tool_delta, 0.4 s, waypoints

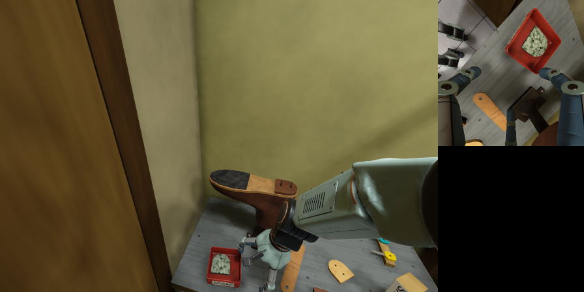R 120 584 340, -21 96 19, 2 -19 98, 109, tips 0 -65 147, 53 31 147, -53 31 147. Base. Head -9 29. Camera 668, 0 49 87, 100 0 0

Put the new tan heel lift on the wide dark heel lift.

R408501493498492486471t500512500i484491499m516491499
